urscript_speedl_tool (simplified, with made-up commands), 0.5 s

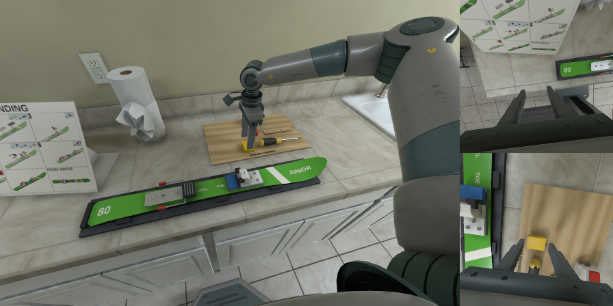R 72 465 521, 0 100 0, -23 0 97, 64. L -558 241 180, 0 100 0, 97 0 24, 56. Base. Head -14 46. Camera 524, 0 72 69, 100 0 0

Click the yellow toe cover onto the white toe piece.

right: speedl(in_tool([0.000, 0.000, 0.038, 0.00, 0.00, 0.00]), a=5)
right: rq_move(127)
left: speedl(in_tool([0.000, 0.000, 0.000, 0.00, 0.00, 0.00]), a=5)
left: rq_move(144)
set_base([0.000, 0.000, 0.000])
set_head([0.00, 0.00])
